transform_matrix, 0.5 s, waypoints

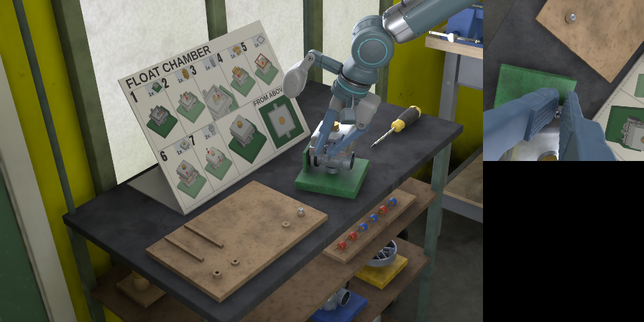R 526 160 111, 35 6 -93, 92 17 36, 8. Base. Camera 39 1119 745, 50 -69 -52, -83 -55 -7
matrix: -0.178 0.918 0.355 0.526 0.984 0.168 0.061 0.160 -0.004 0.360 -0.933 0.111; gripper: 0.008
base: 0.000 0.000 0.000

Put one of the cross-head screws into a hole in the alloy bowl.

matrix: -0.181 0.917 0.354 0.526 0.983 0.170 0.062 0.159 -0.003 0.360 -0.933 0.107
